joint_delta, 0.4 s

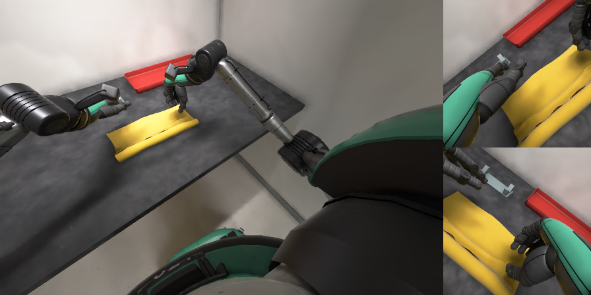R joints 39 27 -23 106 43 -81 14, 548 -116 938, -2 19 -98, 92 38 5, 24, tips 15 27 124, 21 66 126, 4 66 125, -13 67 122, -27 69 109. L joints 60 41 -60 115 38 -76 63, 518 62 937, 4 -19 -98, -100 7 -5, 32, tips 66 -94 81, 26 -138 103, 4 -144 112, -17 -132 109, -38 -110 97. Torso joints 256. Base. Camera 116 -37 1298, 49 -31 -82, -47 -88 5

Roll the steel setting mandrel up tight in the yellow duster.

R503502504489506504491509t500494500i500507500m500506500r500506500l500506500 L488486486512449494537499t489490494i501494494m500490490r499488489l499487488 B500500500
